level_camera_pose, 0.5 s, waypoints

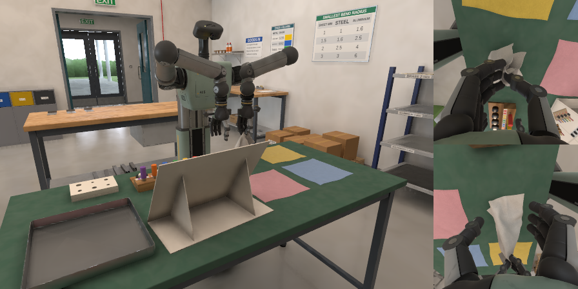R 20 364 1325, 0 100 2, -50 -2 86, 80, tips 0 -50 145, 23 48 147, 0 48 146, -23 48 147. L 156 369 1403, -1 100 2, 50 2 -86, 0, tips 0 6 143, 23 -9 145, 0 -12 146, -23 -7 145. Base. Camera 537, 0 30 95, 100 0 0
R505591581500600502450498586080t500500500i500500500m500500500r500500500 L539592601499600502550502414000t500500500i500500500m500500500r500500500 B500500500

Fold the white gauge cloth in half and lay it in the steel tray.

R507594581499600503450497586076t500502500m500498500r500499500 L543597602499600502550502413000t500495498i500502499m500505498r500501499
